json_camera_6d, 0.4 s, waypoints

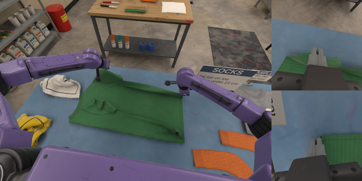R 298 19 752, 29 41 87, -5 91 -41, 4. L -188 -154 756, 8 -4 100, 99 13 -8, 4. Base. Head 9 57. Camera 1542, 0 -54 -84
{"right": {"position": [0.298, 0.019, 0.752], "rotation": [0.956, -0.078, -0.281, -0.047, 0.911, -0.411], "gripper": 0.004}, "left": {"position": [-0.188, -0.154, 0.756], "rotation": [0.127, -0.990, -0.053, 0.988, 0.131, -0.078], "gripper": 0.004}, "base": [0.000, 0.000, 0.000], "head": [0.149, 0.998]}

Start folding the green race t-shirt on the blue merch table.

{"right": {"position": [0.296, 0.030, 0.735], "rotation": [0.963, -0.088, -0.256, -0.012, 0.931, -0.364], "gripper": 0.000}, "left": {"position": [-0.198, -0.119, 0.703], "rotation": [0.127, -0.991, -0.052, 0.988, 0.131, -0.078], "gripper": 0.006}, "base": [0.000, 0.000, 0.000], "head": [0.148, 0.997]}
